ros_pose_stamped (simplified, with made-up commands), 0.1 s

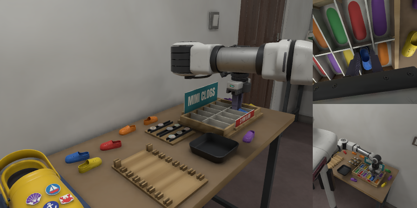R 475 -434 40, 0 0 -100, -37 -93 0, 25. Base. Camera 403 514 385, 40 -85 -33, -91 -41 -3
pose: {position: {x: 0.4755, y: -0.4344, z: 0.0403}, orientation: {x: -0.982, y: 0.187, z: -0.002, w: 0.001}}
gripper: {position: 0.0253}
base: {forward: 0.0000, left: 0.0000, turn_left: 0.000}

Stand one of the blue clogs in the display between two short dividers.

pose: {position: {x: 0.4755, y: -0.4344, z: 0.0393}, orientation: {x: -0.982, y: 0.187, z: -0.002, w: 0.002}}
gripper: {position: 0.0223}
base: {forward: -0.0002, left: 0.0000, turn_left: 0.000}
